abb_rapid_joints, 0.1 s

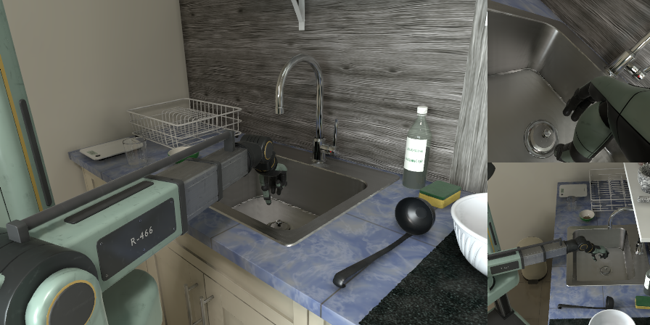R joints -65 87 110 110 1 -45 -2, 351 684 138, 4 8 -100, 40 91 9, 44, tips 14 17 124, 24 76 125, 6 77 125, -10 40 65. Torso joints 563. Camera 340 -344 637, -6 93 -35, 100 5 -6
MoveAbsJ [-64.8,86.9,109.6,109.6,1.3,-44.6,-2.0], vmax, fine, tool0;
g_MoveTo 44.1;
Set_thumb [14.4,17.5,123.8];
Set_index [24.0,76.3,124.9];
Set_middle [6.3,76.9,125.1];
Set_ring [-10.0,40.0,65.5];
Set_torso [563.5];

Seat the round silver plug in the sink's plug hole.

MoveAbsJ [-64.7,89.7,81.4,81.4,1.6,-42.4,-2.3], vmax, fine, tool0;
g_MoveTo 44.4;
Set_thumb [14.5,17.6,123.8];
Set_index [24.0,76.4,124.9];
Set_middle [6.2,76.5,125.0];
Set_ring [-10.0,40.1,65.2];
